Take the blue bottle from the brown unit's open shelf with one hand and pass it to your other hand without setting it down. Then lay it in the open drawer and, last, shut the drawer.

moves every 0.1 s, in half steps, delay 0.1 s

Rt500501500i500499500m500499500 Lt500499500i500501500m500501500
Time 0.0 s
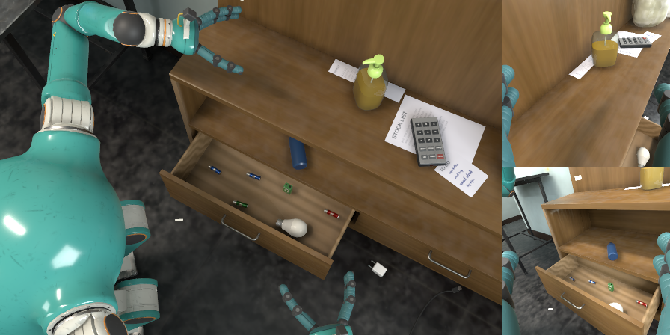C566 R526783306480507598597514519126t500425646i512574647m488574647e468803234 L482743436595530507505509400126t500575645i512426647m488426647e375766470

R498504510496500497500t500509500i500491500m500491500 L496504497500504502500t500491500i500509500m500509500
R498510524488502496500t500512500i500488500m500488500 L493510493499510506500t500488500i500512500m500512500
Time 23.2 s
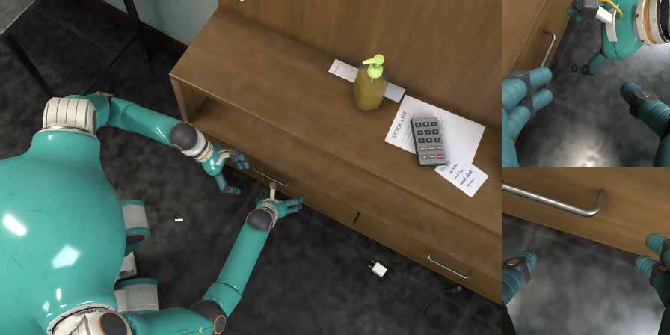C566 R509879390528577558596481480108t500438646i512566646m488560647e462819292 L479844393557580482479494402065t500541645i512460647m488459646e383819438

R462482433t500493500m500509499
R471486451t500495500
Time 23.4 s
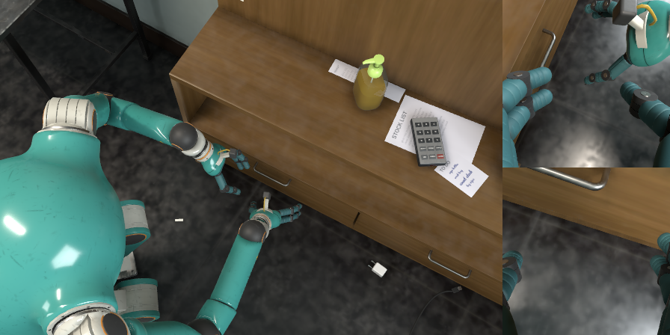C566 R504877382528577558596481480126t500428646i512574646m488572647e459822282 L479844393557580482479494402065t500541645i512460647m488459646e383819438

R481490467t500497500e494504461
R491496482m500501500
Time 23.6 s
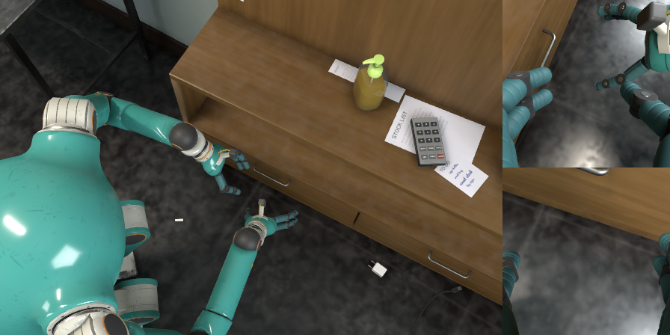C566 R502875377527577558596481480126t500426646i512574646m488573647e457824275 L479844393557580483479494402065t500541645i512460647m488459646e383819438

hold
hold
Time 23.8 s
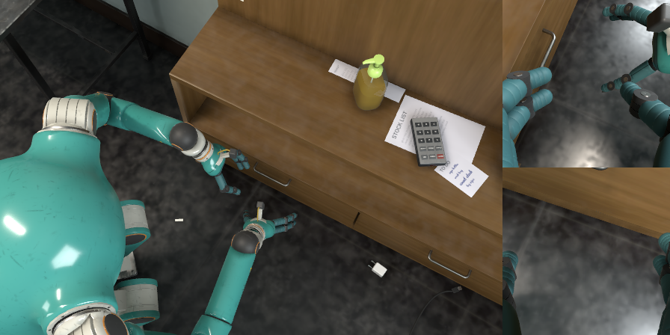C566 R501875376527577558596481480126t500424646i512574646m488574646e457824273 L479844393557580483479494402065t500541645i512460647m488459646e383819438

hold
hold
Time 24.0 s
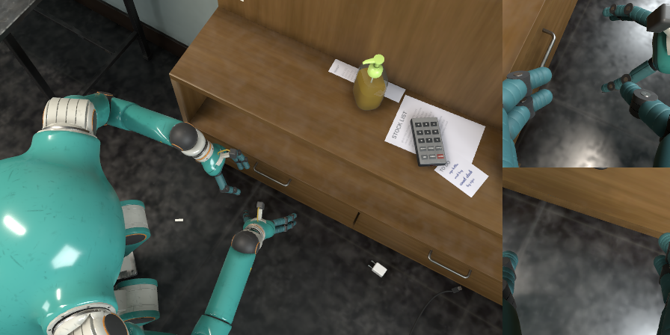C566 R501875376527577558596481480126t500424646i512574646m488574647e457824273 L479844393557580483479494402065t500541645i512460647m488459646e383819438

hold
hold
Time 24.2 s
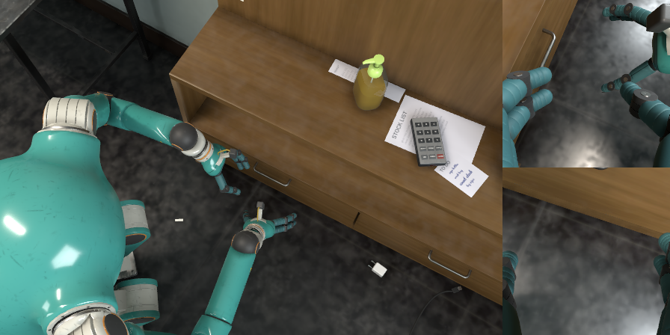C566 R501875376527577558596481480126t500424646i512574646m488574647e457824273 L479844393557580483479494402065t500541645i512460647m488459646e383819438

hold
hold
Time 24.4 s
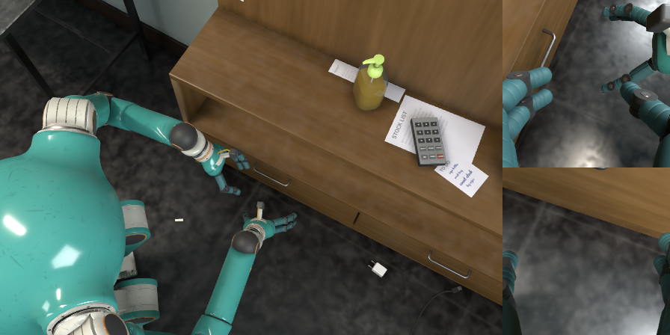C566 R501875376527577558596481480126t500424646i512574646m488574647e457824273 L479844393557580483479494402065t500541645i512460647m488459646e383819438

hold
hold
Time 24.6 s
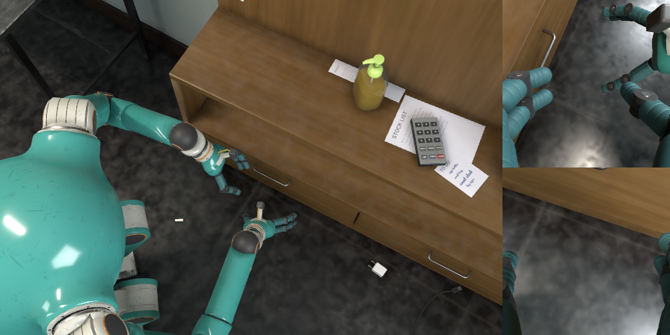C566 R501875376527577558596481480126t500424646i512574646m488574647e457824273 L479844393557580483479494402065t500541645i512460647m488459646e383819438

done
